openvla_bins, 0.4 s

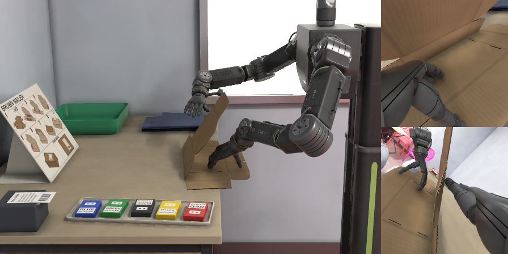R 34 -20 2118, -5 99 -9, -18 -10 -98, 24, tips 49 87 62, 22 121 81, 4 127 88, -15 122 82, -34 103 71. L 124 130 1921, 10 76 64, 97 5 -22, 81, tips 13 10 103, 18 -89 104, 8 -90 107, -8 -94 100, -24 -88 86. Base. Camera 1425, -2 -97 -25

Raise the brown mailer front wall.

169 147 131 129 125 127 75 126 129 129 128 128 128 128 128 128 128 128 128 128 128 128 128 128 128 129 127 129 225 128 128 128 128 128 128 126 128 126 127 131 129 128 128 128 128 128 128
